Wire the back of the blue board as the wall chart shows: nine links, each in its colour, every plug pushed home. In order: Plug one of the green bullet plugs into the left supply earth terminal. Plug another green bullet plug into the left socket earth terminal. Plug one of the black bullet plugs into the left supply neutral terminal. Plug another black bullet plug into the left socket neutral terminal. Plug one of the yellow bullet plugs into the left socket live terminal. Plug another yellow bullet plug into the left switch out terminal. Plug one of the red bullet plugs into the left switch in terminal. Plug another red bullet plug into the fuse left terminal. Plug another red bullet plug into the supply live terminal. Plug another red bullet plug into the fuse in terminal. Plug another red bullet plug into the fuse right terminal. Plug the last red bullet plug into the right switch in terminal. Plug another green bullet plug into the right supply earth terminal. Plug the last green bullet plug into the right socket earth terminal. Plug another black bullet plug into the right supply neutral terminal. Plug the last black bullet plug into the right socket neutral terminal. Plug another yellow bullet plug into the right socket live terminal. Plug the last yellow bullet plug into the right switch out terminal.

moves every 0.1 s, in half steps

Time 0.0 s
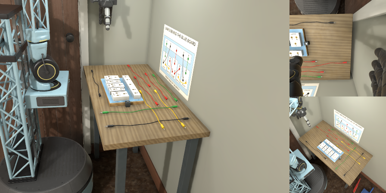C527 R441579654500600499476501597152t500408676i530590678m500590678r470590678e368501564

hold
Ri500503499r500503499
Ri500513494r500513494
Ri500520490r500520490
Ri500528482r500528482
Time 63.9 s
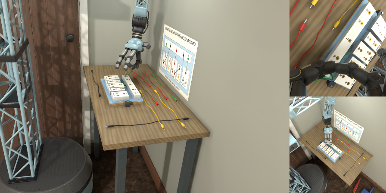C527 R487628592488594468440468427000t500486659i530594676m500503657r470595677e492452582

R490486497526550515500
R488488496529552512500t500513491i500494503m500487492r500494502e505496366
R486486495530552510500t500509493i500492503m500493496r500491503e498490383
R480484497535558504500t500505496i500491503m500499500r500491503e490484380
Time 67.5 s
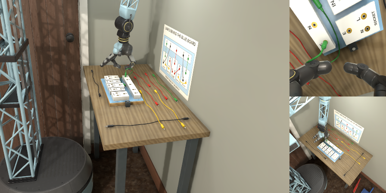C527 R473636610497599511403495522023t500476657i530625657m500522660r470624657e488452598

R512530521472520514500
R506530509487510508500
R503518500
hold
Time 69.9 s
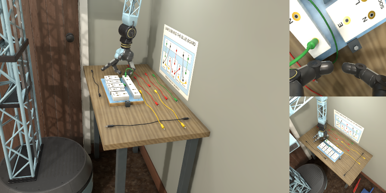C527 R472648615492600502405492529015t500480657i530625657m500518659r470625657e484463613

R500510500
R500512500
R500512500
R500512500
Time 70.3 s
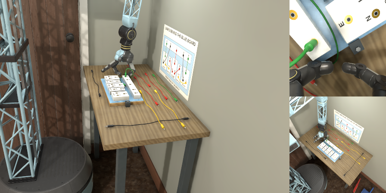C527 R472651615493600502405492529015t500480657i530625657m500518659r470625657e484465613

R500510500
R500510500
R500500500t500499501
hold
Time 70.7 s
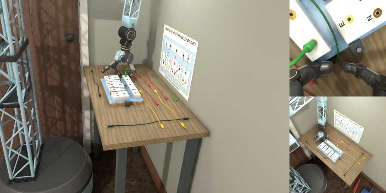C527 R472651615493600502405493529015t500480657i530625657m500518659r470625657e484466614

hold
hold
hold
Rt500500501
R498498496498494499500
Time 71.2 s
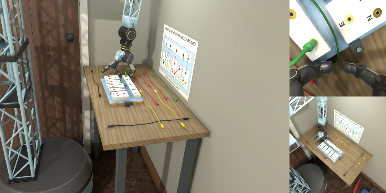C527 R472651615493600502405493529016t500479657i530625657m500518659r470625657e484466614

R496492489499482494500
R492492484499476492500
R492496481498476493500
R495504484499482494500
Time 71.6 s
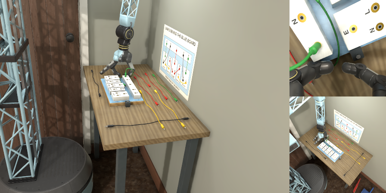C527 R471650612497600501401497516016t500479658i530625657m500518659r470625657e481465620

R497508490500490497500
R498508496
hold
R498506499
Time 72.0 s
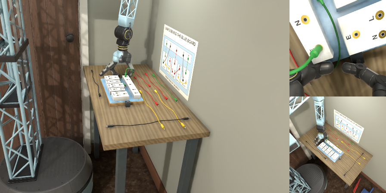C527 R471651611499600500400499509015t500480657i530625657m500518659r470625657e479466623

hold
Rt500499501
Rt500502501m500498501
Rt500504501m500496501
hold
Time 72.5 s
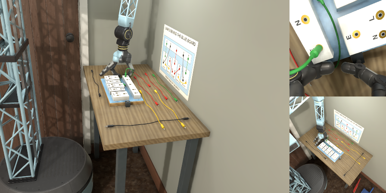C527 R471651611499600500400499509011t500482657i530625657m500516660r470625657e479466623

R497506498t500504501m500495500
Rt500503501m500495500
Rm500495500
Rt500503501m500495500
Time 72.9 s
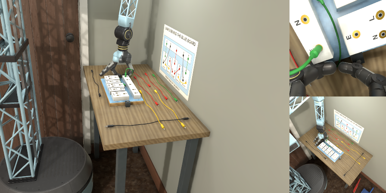C527 R471651611499600500400499509003t500485657i530625657m500511660r470625657e479467623

Rt500503501m500495500
Rt500503501m500495500
Rt500503501m500495500
Rt500504500m500494499
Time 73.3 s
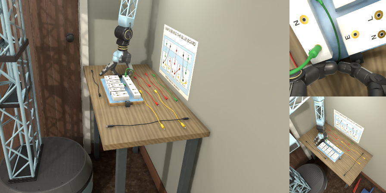C527 R470651611498600500400498509000t500488658i530625657m500508661r470625657e480466622

hold
Rt500504500
Rt500504500
hold
Rt500504500
Rt500504500
hold
Rt500504500m500497498
Rt500504500
Rt500501499i500499501m500494496r500499501
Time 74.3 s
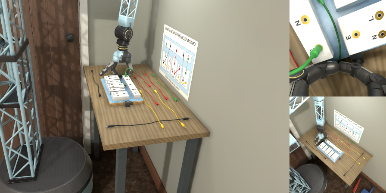C527 R471651611498600500400498509000t500492658i530625657m500510662r470625657e480466622

Rt500503497i500496503m500490494r500495504
R497506498500502500500t500505496i500492507m500486492r500493506
Ri500492507r500493506
Ri500492506r500492506
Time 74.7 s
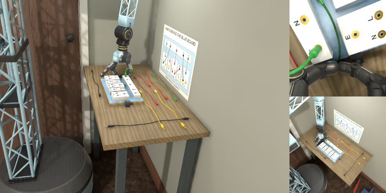C527 R471651611498600500400498510000t500491658i530618663m500508661r470618663e480466623

Ri500492506r500492506
Ri500492505r500492506
Ri500492505r500492505
Ri500492505r500492505
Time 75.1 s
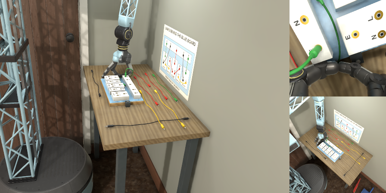C527 R471651611498600500400498510000t500491658i530608670m500508661r470608670e480466622

Ri500492505r500494504
Ri500493504r500493504
Rr500495503
R500504497i500497501r500498501
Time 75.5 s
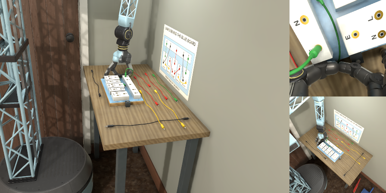C527 R471651611498600500400498510000t500491658i530600674m500508661r470601674e480466622

R500498497i500497501r500498501
R500490497i500497501
R501480498i500496502
R501472498
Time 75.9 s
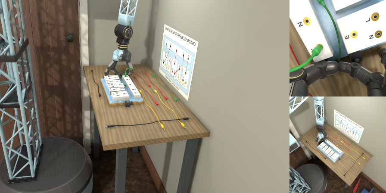C527 R471648611499600500401499510000t500491658i530596676m500508661r470600675e479464623

R500466500t500504498i500497501m500490495r500498500
R500468500t500502499i500499500m500493496r500499500
R500482500i500503498
Ri500506497r500502499
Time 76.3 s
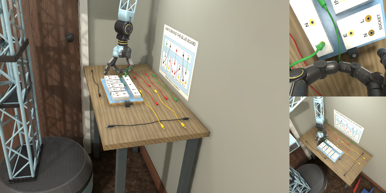C527 R471643610499600500401499510000t500490658i530596676m500508662r470599675e479458622

Ri500506497r500503499
Ri500505498r500503498
R499496502500502500500
R498484506500506500500i500502499r500501499
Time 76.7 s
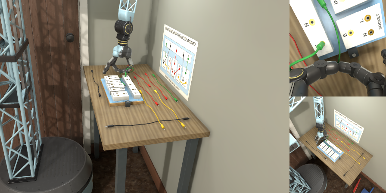C527 R471642611498600500401499511000t500490658i530602673m500508662r470601673e479458622

R496470509499510502500
R494454515499516502500
R493444520499522502500
R490440523498528503500t500503498m500492495
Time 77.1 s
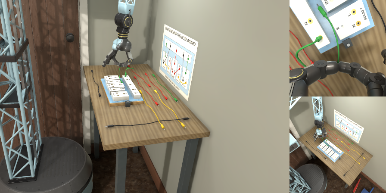C527 R469634614498600499403498522000t500490658i530602673m500508662r470602673e477448622

R488442526496536505500i500498501r500499501
R487446530496544505500t500504497i500496502m500490494r500496502
R486450535498552506500i500495503r500495503
R484454541497564508500t500505497i500495502m500489493r500495502
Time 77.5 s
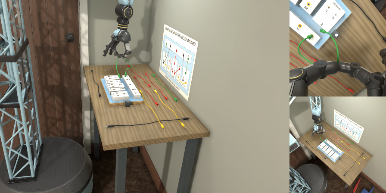C527 R466620621494600498418496558000t500490658i530598675m500508662r470598675e473436622

R484460545496574509500t500506497i500496502m500488493r500496502
R480468550496582509500
R478476553497586510500
R476486552499584512500
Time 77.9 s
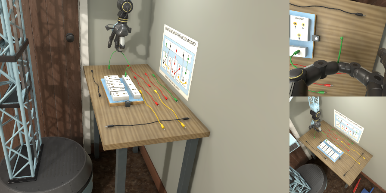C527 R461614632487599501468494595000t500490658i530595676m500508662r470595676e470430622

R480494543500572513500i500499500r500499500
R484500531500552510500
R491502518501532506500
R494502508502514504500
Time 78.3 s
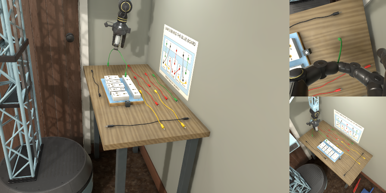C527 R459614638483598506502494600000t500490658i530594676m500508662r470594676e472430620

R499500502502504501500
R501500498t500504498m500491494
Rt500502499m500493496r500501500
Ri500504499r500504498
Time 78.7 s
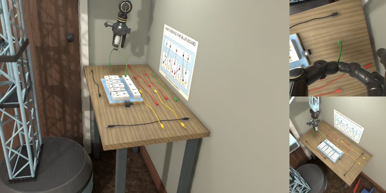C527 R458614639482598507504494600000t500490658i530594676m500508662r470595676e472431618

Ri500505498r500505498
Ri500506497r500505497
Rr500504498
Ri500503498r500503498
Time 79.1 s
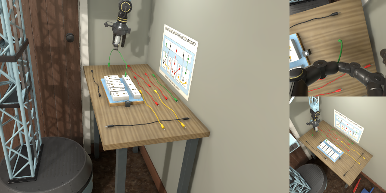C527 R458614639482598507503494600000t500490658i530601673m500508662r470600673e472431618

hold
Rr500502499
Ri500501500
hold
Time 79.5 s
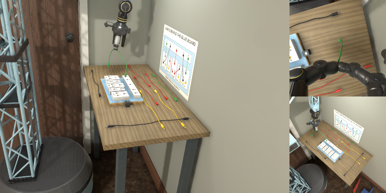C527 R458614639482598507503494600000t500490658i530602672m500508662r470603672e472431618

R499502502498502499500
R496508509496516495500
R490516520492532491500
R484528531486552489500t500503498
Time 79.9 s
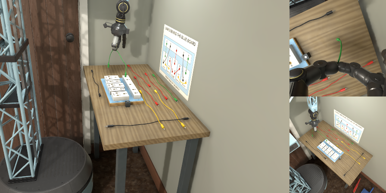C527 R457616641487599505520498598000t500490658i530603673m500508662r470603672e470432624

R481536538487564488500t500504498i500497501m500492495r500497502
R480538537494560481500i500495502m500491494r500495503e492538534
R482536531503554472500i500494503m500490494r500494503e531552486
R485536524510544480500t500506497m500489493r500495502e561562446
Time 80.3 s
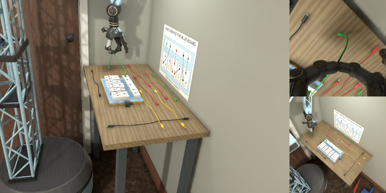C527 R454625648504600504560494580000t500489658i530598675m500507662r470598675e468440632

R486538525520534500500i500497502e578572409
R488542526528526513500t500507496i500498501r500498501e586580382
R490542523530520520500m500489493e579584374
R493542520530514523500e572590364
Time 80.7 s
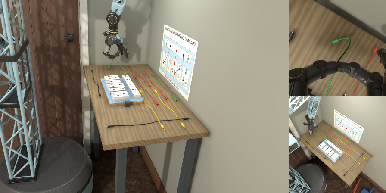C527 R453634651497598521574489566000t500490658i530595676m500507661r470595676e483456612

R494548515529510522500i500499500e563602357
R499558504525508516500m500489493
R504560495522508511500
R504556491
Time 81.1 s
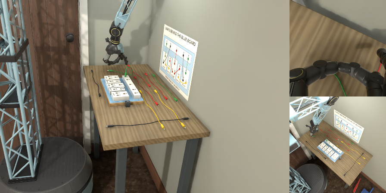C527 R452646653488593536580487559000t500490658i530594676m500507661r470595676e493477587

R504550491508502503500t500504498i500503499m500493495r500502499
R504536495504502501500i500505498r500504498
R502520497i500506498m500492494r500505498
R501508498i500497501m500494496r500497501
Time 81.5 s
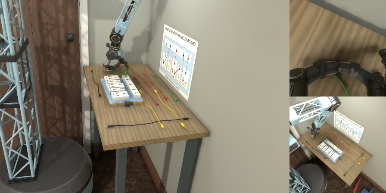C527 R453653652488592538580486558000t500490658i530599674m500508661r470599674e494487580

Rt500501499i500501499m500497497r500502499
Ri500506497r500506497
Ri500511494r500510495
Rt500501499i500509495r500509495
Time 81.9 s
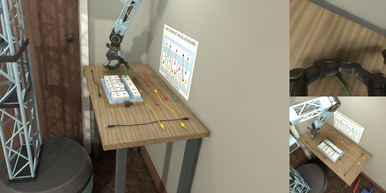C527 R452653652488592538580486558000t500490657i530603672m500509661r470603672e494488580

Ri500506496m500497498r500506496
Rt500500499r500504497
Ri500503498r500503498
hold
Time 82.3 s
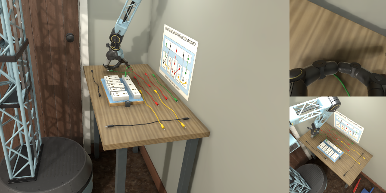C527 R452653652488592538580486558000t500489657i530609668m500509661r470609668e494488580

hold
hold
hold
hold
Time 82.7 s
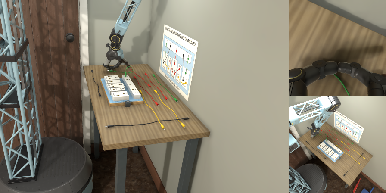C527 R452653652488592538580486558000t500489657i530610668m500508661r470610668e494488580

R500488500
R498478499499498502500t500499500i500503498m500499498r500502499
R498478496493486502500t500495500i500509494m500505499r500508494
R496486495487472508500t500491501i500513490m500510500r500512491
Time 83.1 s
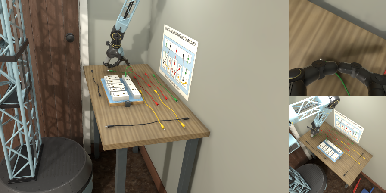C527 R452649651484593534576489564001t500486657i530615665m500510660r470614665e494482584

R495490494485456514500t500491501i500511491m500510500r500512491
R493492490486442519500i500507494
R494496485496434525500t500497500i500504497m500503500
R495502484510432533500r500501499
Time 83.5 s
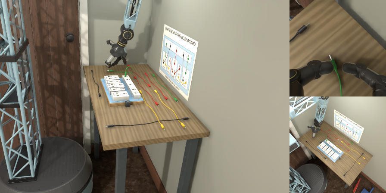C527 R449648649459590518542501591016t500479657i530625657m500519660r470625657e488474604

R496510482521434538500e511570466
R499514484528438539500m500499500
R497514490528450533500t500501500
R498510493518466523500
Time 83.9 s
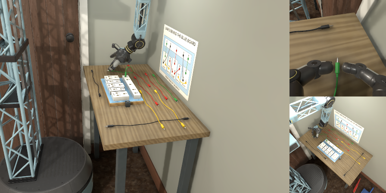C527 R448650646433573510503489599016t500479657i530625657m500518660r470623658e490490596

R499506494509480514500m500499500
R500504497504492508500
R500502500500498503500
hold
